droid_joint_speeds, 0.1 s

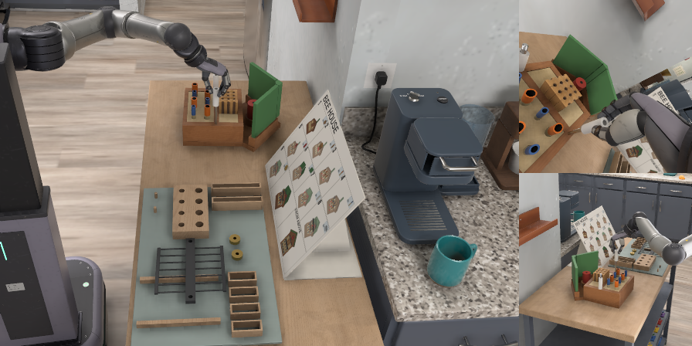R joints 78 28 -93 119 126 -80 -54, 85 -603 1012, -1 -2 -100, -3 -100 2, 11, tips 13 28 104, 17 52 105, 4 51 105, -10 47 103. Torso joints 799. Base. Camera -1289 -403 1897, 74 -19 -65, -19 -98 6

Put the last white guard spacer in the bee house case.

[-0.01, 0.00, 0.08, -0.03, 0.05, 0.07, -0.01, 1.00, 0.000, 0.000, 0.000, 0.000, 0.000, 0.000, 0.000, 0.000, 0.000, 0.000, 0.000, 0.000, 0.000, 0.000, 0.000, 0.00]
